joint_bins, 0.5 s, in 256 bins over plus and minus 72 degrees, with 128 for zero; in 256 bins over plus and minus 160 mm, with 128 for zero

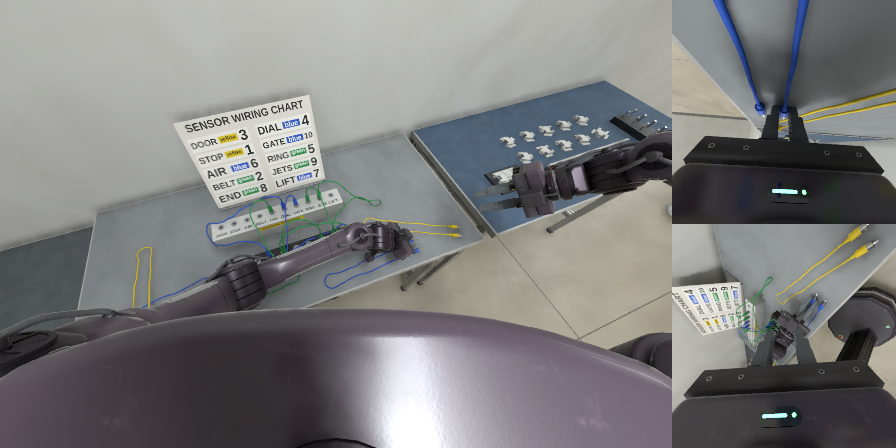R joints 74 90 -81 99 -60 37 -36, 447 -367 250, 22 65 -73, -54 -54 -64, 28. L joints 31 -2 -69 64 -22 -27 31, 443 -252 16, 27 -65 -71, 92 38 0, 12. Torso joints 873. Base. Head 0 60. Camera 121 -4 707, 49 0 -87, 0 -100 0

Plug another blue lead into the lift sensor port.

128 128 128 128 128 128 128 66 133 136 137 157 109 107 138 1 128 128 128 128 128 128
